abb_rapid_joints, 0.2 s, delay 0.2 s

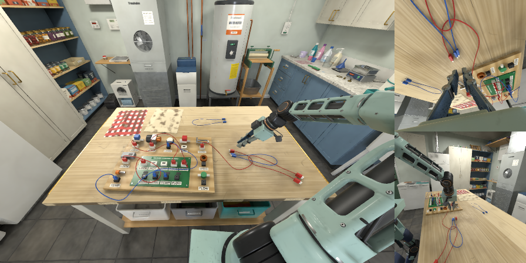R joints 66 43 56 106 -8 46 -90, 508 -69 135, 16 45 -88, -97 24 -5, 14. Torso joints 413. Base. Camera 3 140 675, 73 5 -68, 6 -100 0
MoveAbsJ [66.1,42.8,56.2,106.3,-7.7,46.1,-90.2], vmax, fine, tool0;
g_MoveTo 13.9;
Set_torso [412.8];
Set_base [0.0,0.0,0.0];

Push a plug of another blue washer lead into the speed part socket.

MoveAbsJ [74.0,59.3,56.3,99.0,-6.6,51.8,-100.3], vmax, fine, tool0;
Set_base [0.0,0.1,0.0];
